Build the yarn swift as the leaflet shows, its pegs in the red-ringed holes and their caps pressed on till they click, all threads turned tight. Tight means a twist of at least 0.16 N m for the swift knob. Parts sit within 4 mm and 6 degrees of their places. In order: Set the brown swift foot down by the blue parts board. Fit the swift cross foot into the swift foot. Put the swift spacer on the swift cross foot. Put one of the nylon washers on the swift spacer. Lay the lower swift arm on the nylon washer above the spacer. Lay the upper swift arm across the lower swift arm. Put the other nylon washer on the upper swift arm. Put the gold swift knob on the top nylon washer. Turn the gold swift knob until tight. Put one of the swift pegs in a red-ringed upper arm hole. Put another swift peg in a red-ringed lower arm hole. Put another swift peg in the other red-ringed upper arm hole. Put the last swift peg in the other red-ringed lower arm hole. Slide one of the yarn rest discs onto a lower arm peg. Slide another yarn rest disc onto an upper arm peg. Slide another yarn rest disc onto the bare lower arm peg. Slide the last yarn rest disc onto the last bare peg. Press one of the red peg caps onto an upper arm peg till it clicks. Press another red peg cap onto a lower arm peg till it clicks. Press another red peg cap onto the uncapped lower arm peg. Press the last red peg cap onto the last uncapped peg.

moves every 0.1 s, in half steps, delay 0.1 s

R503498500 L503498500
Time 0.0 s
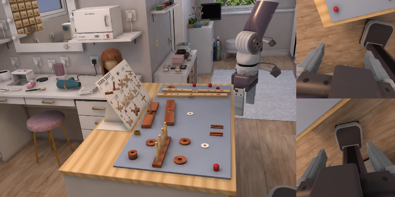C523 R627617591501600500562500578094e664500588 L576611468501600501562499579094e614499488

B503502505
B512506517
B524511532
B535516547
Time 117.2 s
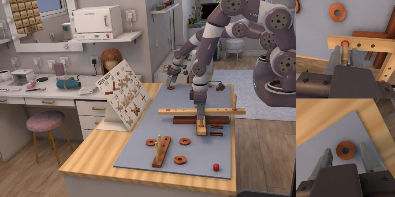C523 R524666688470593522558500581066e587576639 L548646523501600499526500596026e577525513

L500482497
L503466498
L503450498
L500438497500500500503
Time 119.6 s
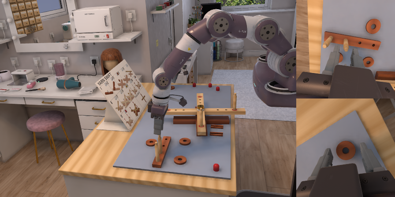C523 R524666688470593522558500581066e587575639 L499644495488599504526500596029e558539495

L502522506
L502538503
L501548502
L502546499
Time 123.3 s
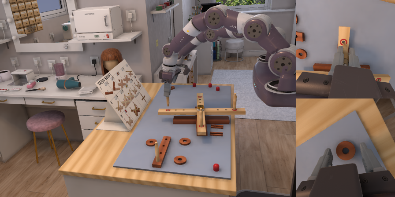C523 R524666688470593522558500581066e587575639 L513636571488599503526500597014e568540536

hold
L499512496
L497526492
L498532491
L501530494
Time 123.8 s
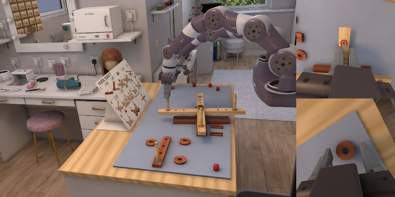C523 R524666689470593522558500581066e587575639 L513639570488599503526500596014e567542536

L500524497
L502518499
L503510498
hold
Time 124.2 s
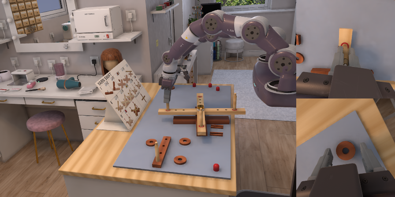C523 R524667688470593522558500581066e587575639 L513645570488599503526500597014e566545537

hold
L500498497
hold
L500498497500500500512
hold
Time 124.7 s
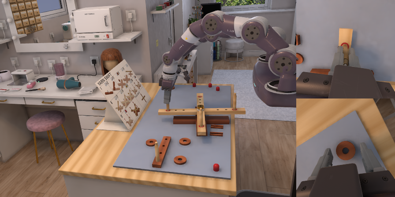C523 R524666688470593522558500581066e587575639 L513646570488599503526500597014e565546537

hold
hold
L503490498
L503474498
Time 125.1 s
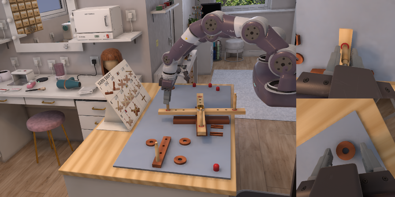C523 R524667688470593522558500581066e587575639 L513646570488599503526500597026e565546537

L500456497
L500442497
L502442493
L502454486
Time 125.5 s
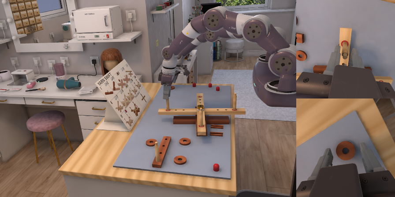C523 R524667688470593522558500581066e587575639 L513637570487599504526500596026e568540536

L495466469500500500503
L490478446
L487488422
L484496405
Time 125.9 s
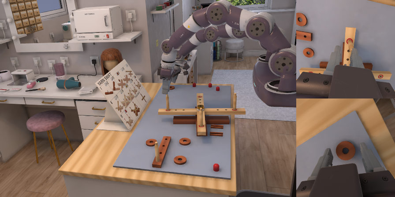C523 R524667689470593521558500581066e587575639 L511630564487599504526500596026e569535531

L484502397
L483508396
L483512396
L483514396
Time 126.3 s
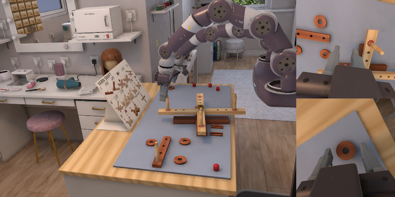C523 R524666688470593522558500581066e587575639 L507630543487599504526499596029e567531520

L481514397
L483516396
L483520396
L481522397
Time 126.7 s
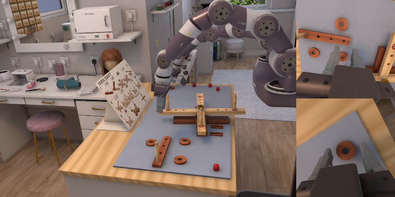C523 R524666688470593522558500581066e587575639 L503634521488599504526499596029e564532508

L482522399
L482522399
L484524405
L485526412497500500500
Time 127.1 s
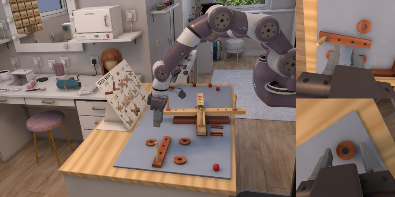C523 R524666688470593522558500581066e587575639 L499639499488599505526499596029e559537497

L488522427
L492516449
L496508471
L499502488
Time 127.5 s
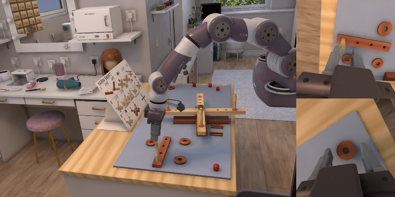C523 R524666688470593522558500581066e587575639 L496644483488599504527499596029e556542488

hold
hold
hold
hold
L504510505
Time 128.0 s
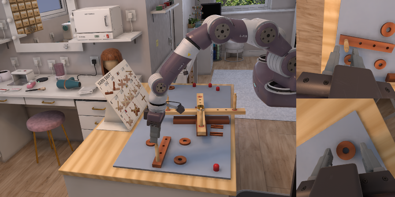C523 R524666688470593522558500581066e587575639 L495644482488599503526500596029e556543488

L505522506
L504536505
L501544502
L503546500
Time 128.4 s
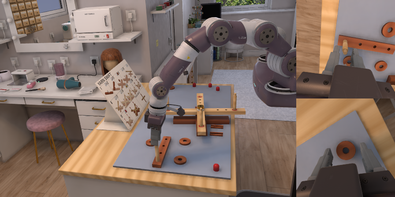C523 R524666688470593522558500581066e587575639 L496649483488599503526500596029e555546488

L503540500
L503528500
L502516499
L502506499
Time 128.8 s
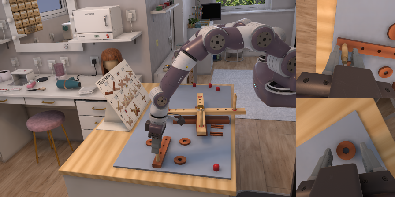C523 R524666688470593522558500581066e587575639 L496658483488599503526500596029e552552488

hold
L503498500500500500471
hold
hold
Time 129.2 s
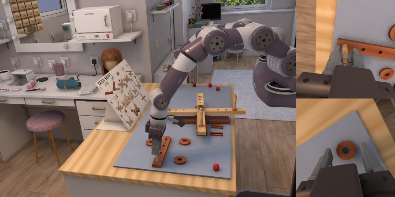C523 R524666688470593522558500581066e587575639 L496659483488599503526500596021e552553488

hold
L502496499
L502482499
L503466500
L505460504
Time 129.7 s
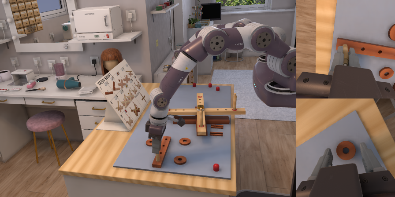C523 R524666688471593522558500581066e587575639 L496658483488599503526500596014e552552488

L507462510
L517464530
L528468551
L539472573
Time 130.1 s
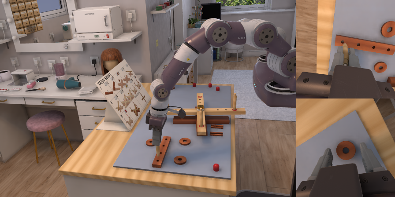C523 R524666688471593522558500581066e587575639 L497650486488599503526500596014e555545490

L547474587
L550476592
L552480594503500500500
L552482594
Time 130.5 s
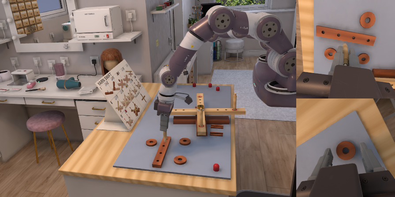C523 R524666688471593522558500581066e587575639 L507644504487599502526501596014e562536500

L552486594
L552486594
L552488594
L551488596
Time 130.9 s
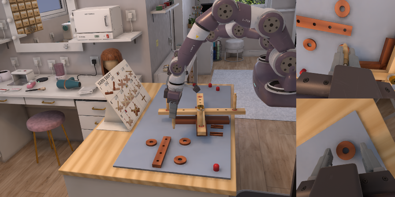C523 R524666688471593522558500581066e587575639 L518641524487599503526501597014e569530511

L550488595
L552490594
L552490594
L553492595
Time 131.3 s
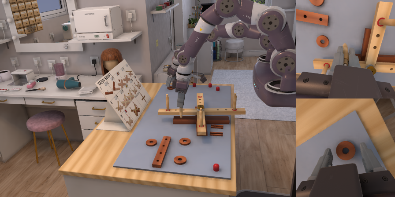C523 R524666688470593522558500581066e587575639 L529638544487599503526501597014e576527522

L551492596
L551492596
L552494594
L550494595
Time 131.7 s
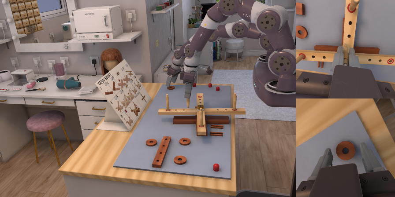C523 R524667688470593522558500581066e587575639 L540637565487599502526501597014e582528533

L552496594
L552496594
L552498594
L550500588
